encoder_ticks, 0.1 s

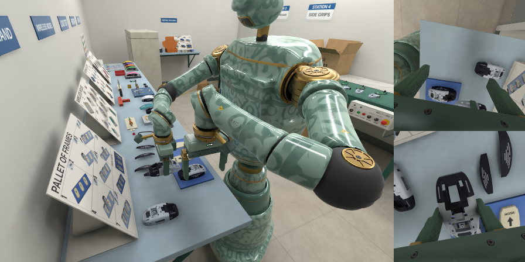R joints 69 9 -79 89 99 -117 118, 441 11 84, 3 0 -100, -5 -100 0, 57. L joints 83 53 -77 130 125 -119 24, 366 203 200, 0 0 -100, 100 -5 0, 103. Torso joints 341. Base. Camera 564 584 583, -35 -79 -51, -92 40 2
2828,2151,1155,3064,3180,721,3387,57,2990,2651,1173,3531,3474,689,2316,103,341,0,0,2048

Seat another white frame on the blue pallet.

2818,2258,1122,3244,3208,706,3464,53,2990,2651,1172,3531,3474,689,2317,103,341,0,0,2048
